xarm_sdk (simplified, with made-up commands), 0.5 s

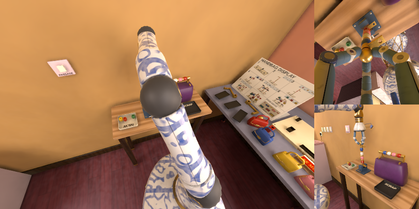R 528 189 255, 0 1 -100, -75 -66 -1, 20, tips 0 -19 146, 15 9 147, -15 9 146. Camera 18 150 674, 66 -1 -76, -1 -100 0
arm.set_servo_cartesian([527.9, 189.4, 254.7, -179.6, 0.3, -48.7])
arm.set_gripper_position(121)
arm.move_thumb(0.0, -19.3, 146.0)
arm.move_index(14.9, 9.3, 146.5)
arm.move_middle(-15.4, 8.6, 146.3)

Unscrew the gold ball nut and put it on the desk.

arm.set_servo_cartesian([527.8, 189.6, 255.0, -179.7, -0.6, 11.6])
arm.set_gripper_position(27)
arm.move_thumb(0.0, -2.8, 139.2)
arm.move_index(-6.0, -4.7, 132.7)
arm.move_middle(4.1, -2.0, 134.3)
